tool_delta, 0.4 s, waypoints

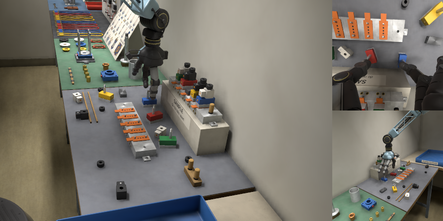R -20 562 1233, -1 100 0, -31 0 95, 77, tips 0 -58 176, 30 125 156, 0 42 178, -30 122 160. Camera 681, 4 47 88, 100 -9 0

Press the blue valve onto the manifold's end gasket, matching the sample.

R479541503501499498468t500516500i500499500m500481500r500503497
